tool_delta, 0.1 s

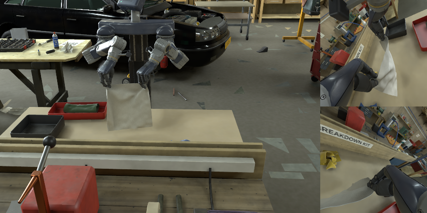R -290 625 1611, 0 100 1, -62 1 -79, 0, tips 17 49 123, 26 47 125, 6 52 126, -10 43 56, -22 42 51. L -93 626 1601, 0 100 0, 82 0 57, 0, tips 15 -40 124, 24 -48 125, 6 -47 125, -10 -43 56, -22 -42 51. Base. Camera 1744, 0 43 90, 100 1 0

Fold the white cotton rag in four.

R510516516499501500500t502523488i492487493m498485491r500499500l500500500 L485489516500500500500t504473488i495514494m499512493r500500500l501501500 B500500500
